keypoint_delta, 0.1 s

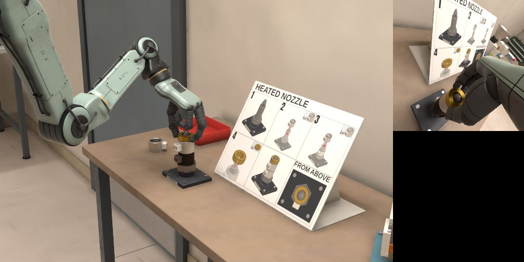R -34 571 1543, -1 100 0, 89 0 -45, 41, tips 20 25 149, 31 85 150, 8 84 150, -13 48 79. Camera 1561, 0 34 94, 100 1 0

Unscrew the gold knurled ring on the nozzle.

R499500500513499480489499521t501527494i498486497m500490496r500500496
